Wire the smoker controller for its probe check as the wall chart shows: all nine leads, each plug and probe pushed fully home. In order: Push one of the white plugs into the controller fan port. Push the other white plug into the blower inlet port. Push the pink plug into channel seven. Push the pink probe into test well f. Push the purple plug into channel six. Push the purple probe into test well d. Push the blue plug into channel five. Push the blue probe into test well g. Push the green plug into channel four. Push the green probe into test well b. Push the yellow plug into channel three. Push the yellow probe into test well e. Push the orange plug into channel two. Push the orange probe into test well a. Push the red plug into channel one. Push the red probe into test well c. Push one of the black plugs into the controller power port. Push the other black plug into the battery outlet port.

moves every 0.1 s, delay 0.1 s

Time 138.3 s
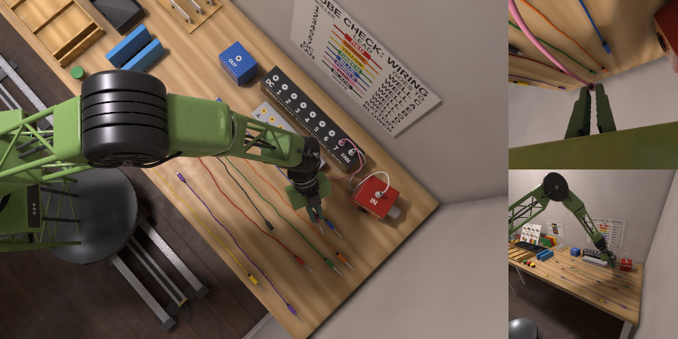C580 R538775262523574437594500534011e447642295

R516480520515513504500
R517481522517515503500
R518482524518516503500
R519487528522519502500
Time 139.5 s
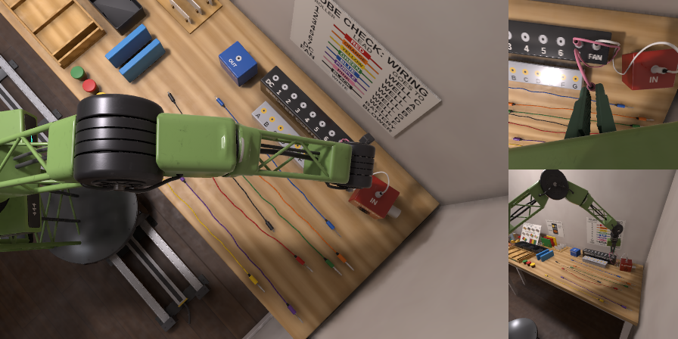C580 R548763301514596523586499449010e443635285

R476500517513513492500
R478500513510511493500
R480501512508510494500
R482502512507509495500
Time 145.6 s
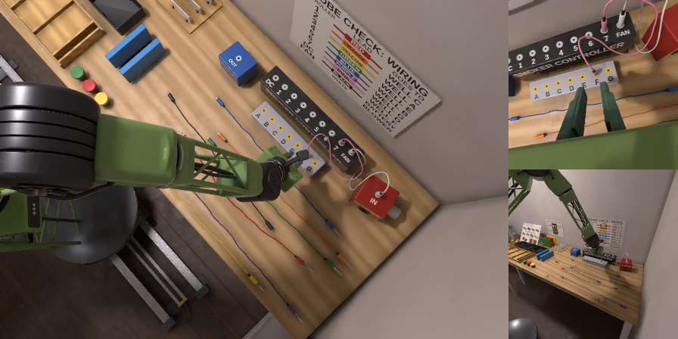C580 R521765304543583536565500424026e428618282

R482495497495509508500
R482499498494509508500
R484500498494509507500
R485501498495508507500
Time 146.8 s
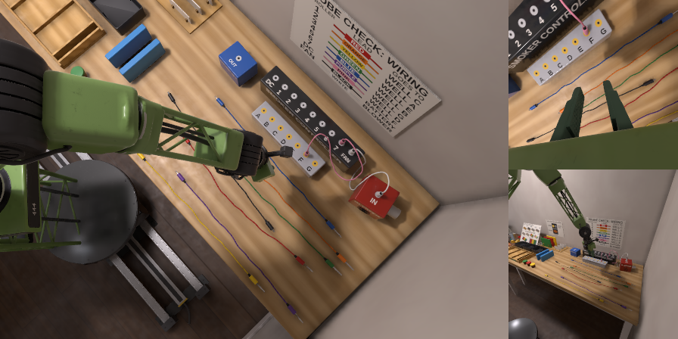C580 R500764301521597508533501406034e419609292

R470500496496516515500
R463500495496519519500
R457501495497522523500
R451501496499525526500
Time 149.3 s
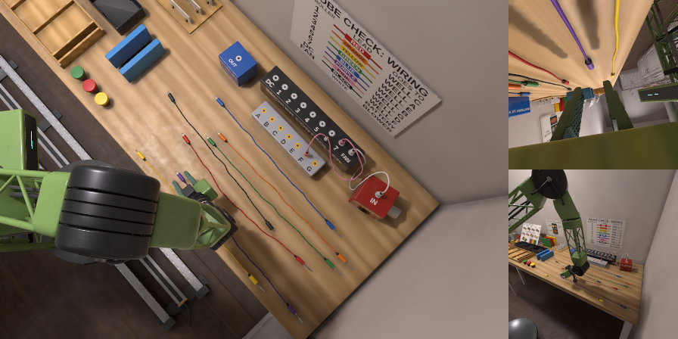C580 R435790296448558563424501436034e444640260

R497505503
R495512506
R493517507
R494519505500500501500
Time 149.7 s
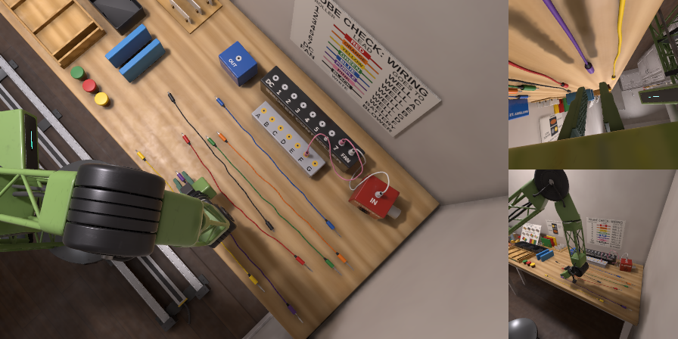C580 R432794299447557563424501435022e447644262

R496518503
R498515501
R499511500
R500506500
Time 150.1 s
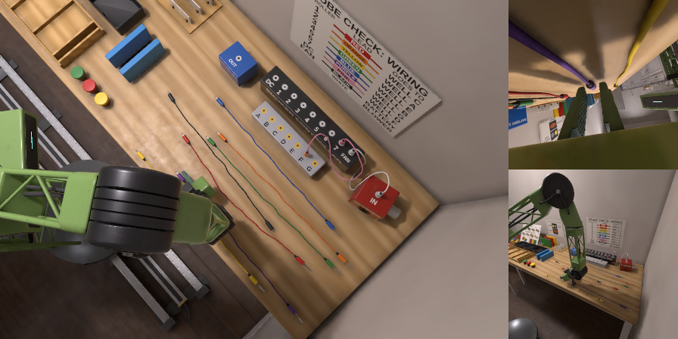C580 R431801299447557563424500435022e451650262

R500503500499500500478
R500502501
R499503501
hold
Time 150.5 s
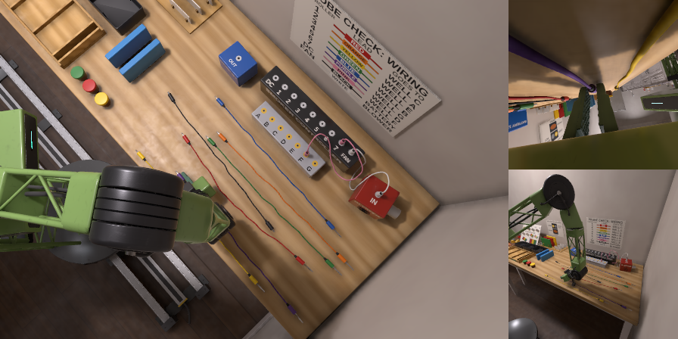C580 R432801300447557562424500435012e451650262

hold
R499502500500500500500
hold
hold
R499498500
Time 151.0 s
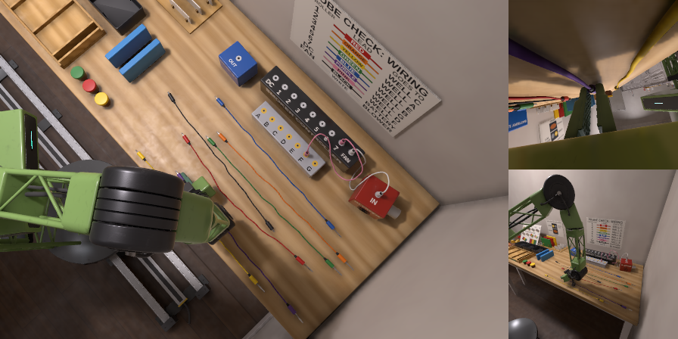C580 R431801300447557563423500436011e451651262

R499493500
R500481501
R504469501499499499500
R513461503496498496500
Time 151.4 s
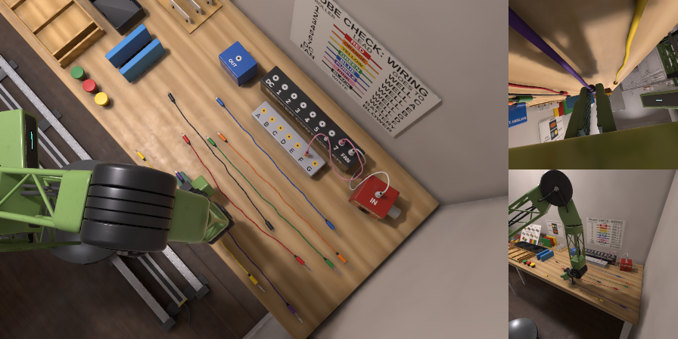C580 R432794300447558562424500435011e447643263

R525458506493497494500
R539457509489494490500
R551457511486493487500
R557457513485492485500
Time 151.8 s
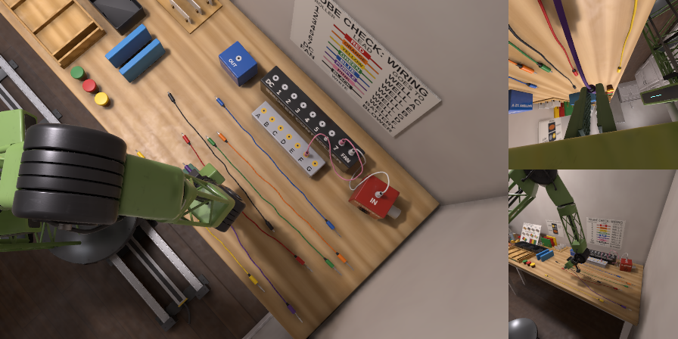C580 R448775303452574548429500430011e432623276

R561458513485492483500
R562461514485492482500
R562466514485492481500
R563478513485491480500
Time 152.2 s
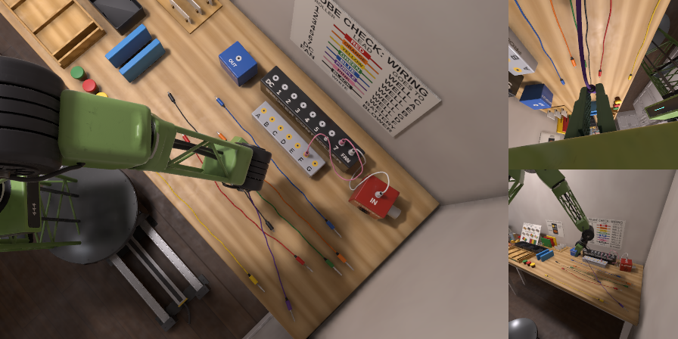C580 R474758309469592524438500421011e421611290

R563488513486491480500
R564496514487492480500
R564500514487492479500
R563502514488491478500
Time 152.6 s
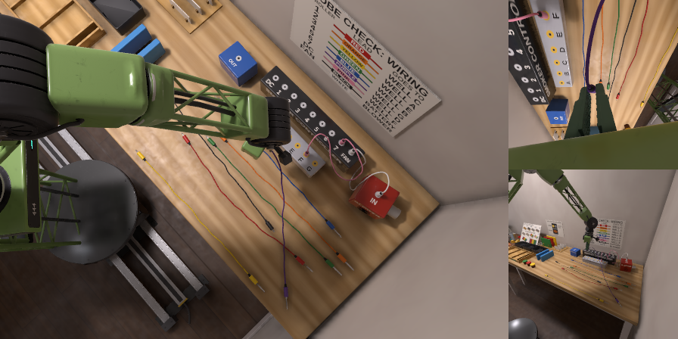C580 R501755314495600502449499414011e421612301

R563502514489491478500
R563502513489491478500
R562502513490492478500
R556501512492493479500
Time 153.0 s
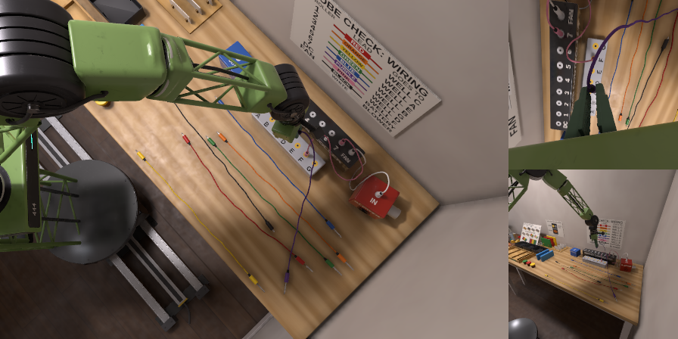C580 R528755320526596488460499408011e426618309

R549501511493493481500
R543504510494493484500
R537510509495494486500
R528517506497496489500
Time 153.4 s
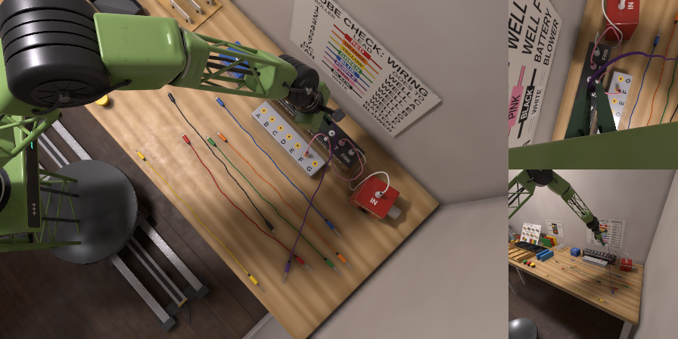C580 R547756324549585483468499405011e431625314

R515526503498498494500
R506532501499499497500
R502533500
R500527499
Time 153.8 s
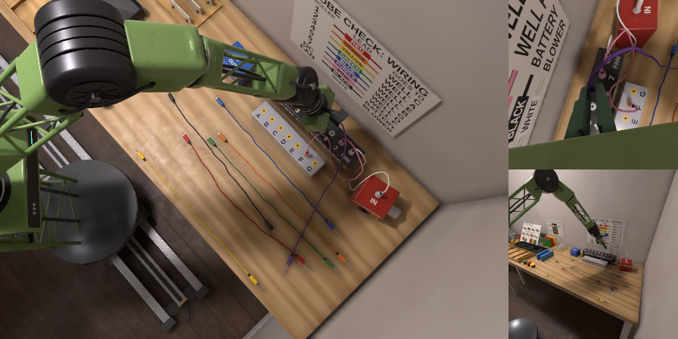C580 R551768325555582483470500405011e438634317

R500521499
R500515500
R500508500
hold
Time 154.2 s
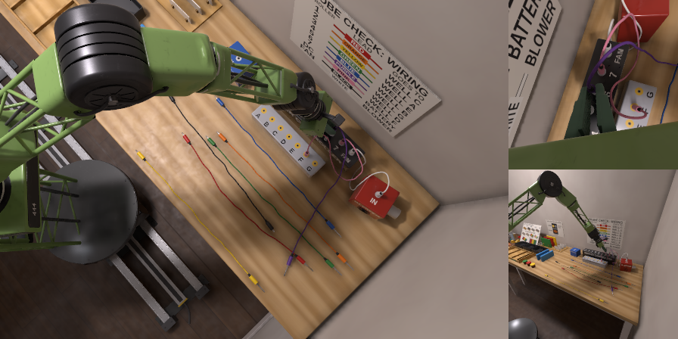C580 R551774325555582483470500405011e440638317

R500501500
hold
hold
hold
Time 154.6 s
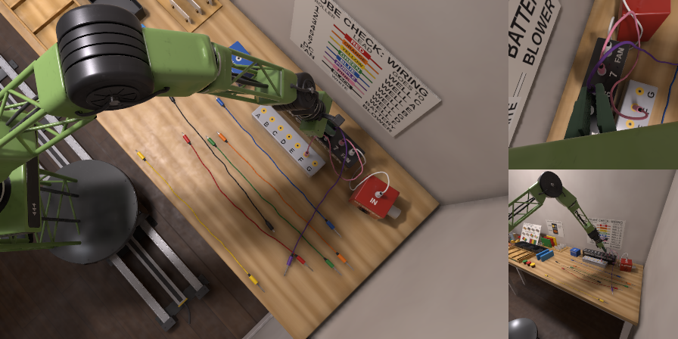C580 R551775325555582483470500405011e441638317

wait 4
R500500499
R500501499500500499500
R500503500
R500506500500500499500
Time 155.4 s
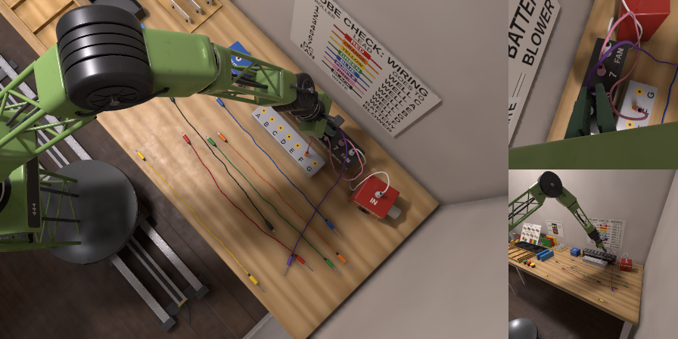C580 R551775325555581483470500405011e441638317

R500509500
R500511500
R500511500
R500513500499500500500
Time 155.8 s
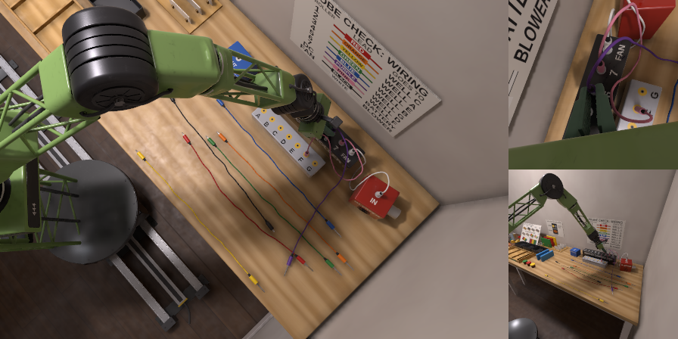C580 R551779325556581483470500405011e442641318

R500513500
R500513500
hold
hold
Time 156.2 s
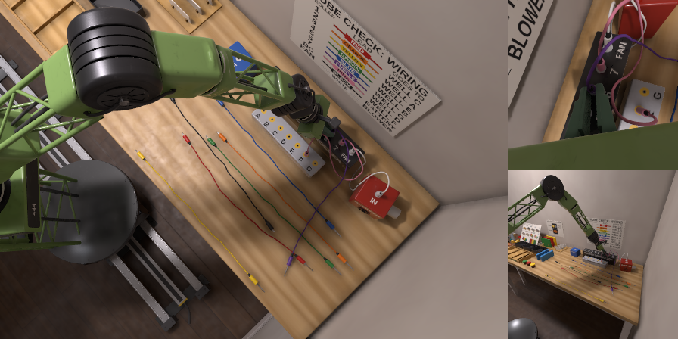C580 R551780325557580482470500405011e443642318

hold
R499506500
R499504500
R499501500
R499499500
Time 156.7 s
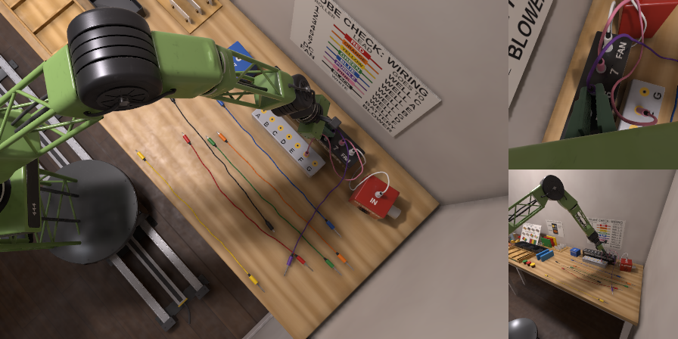C580 R551780325557580482470500405011e443642318

hold
hold
R499499500500500500513
hold
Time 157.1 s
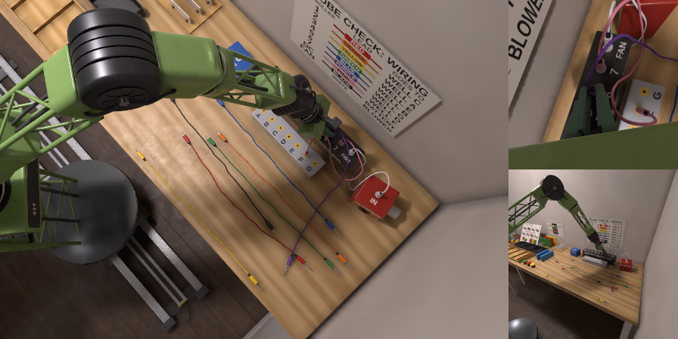C580 R551780325556581482470500405011e443641318

hold
hold
hold
hold
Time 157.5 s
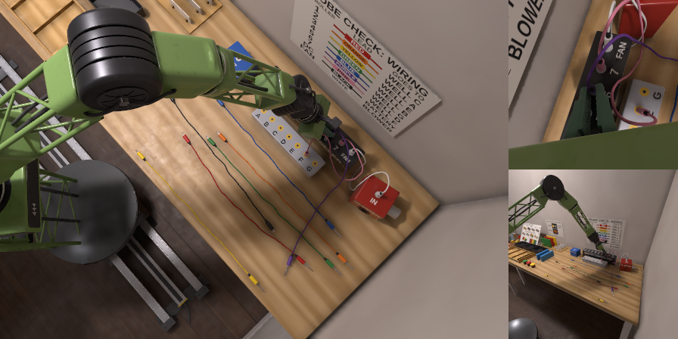C580 R551780325556581482470500405018e443641318

hold
hold
R500499500
R498496500
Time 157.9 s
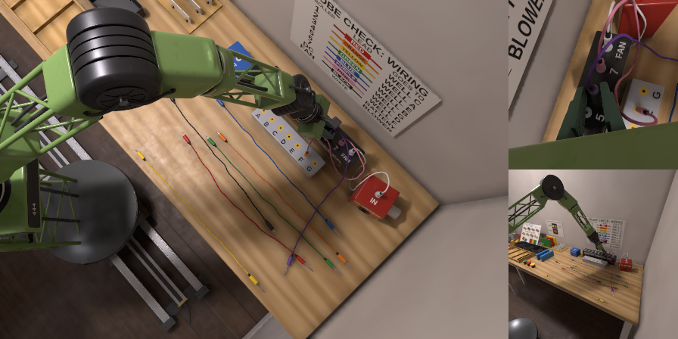C580 R551780325556581482470500405024e442641318

R495492501
R490481503
R485472505
R480466506
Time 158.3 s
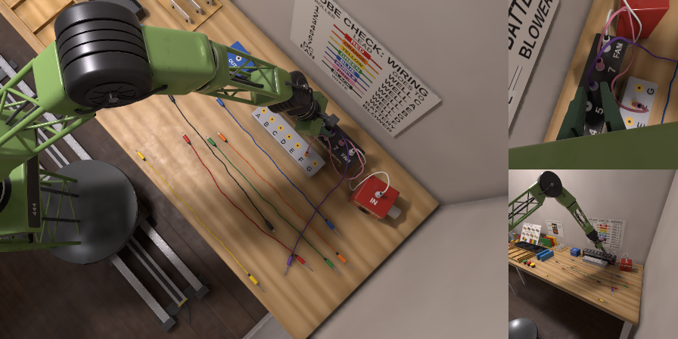C580 R547772326556581482470500405024e438634318

R480467506
R484473502501499502500
R488481497501497503510
R492490492501496505500
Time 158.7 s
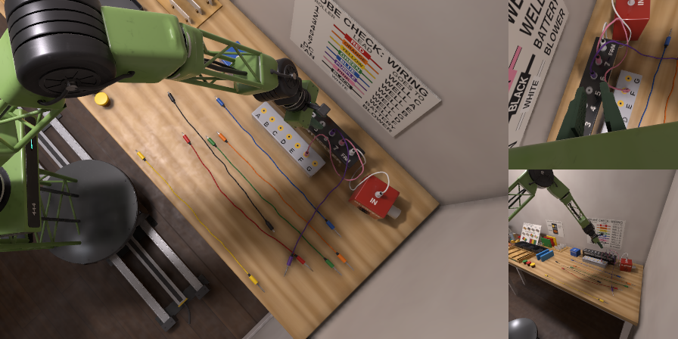C580 R540760327555582484472500404026e429624317

R493496489501495507500
R496498487502494507500
R497499486502493506500
R497500486501493507500
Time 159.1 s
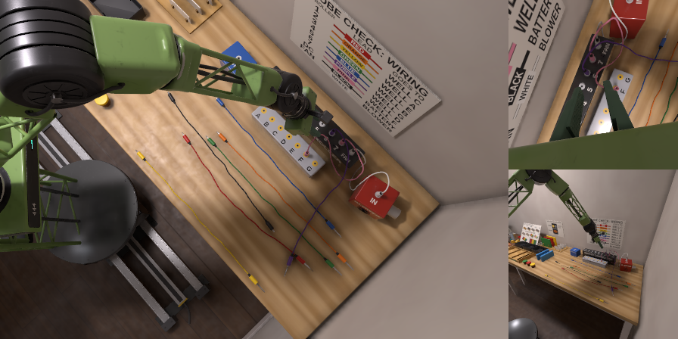C580 R538759321548587490481500402034e428621311

R497501486501493507500
R497501486501494507500
R496500484501493508500
R495501483501491509500
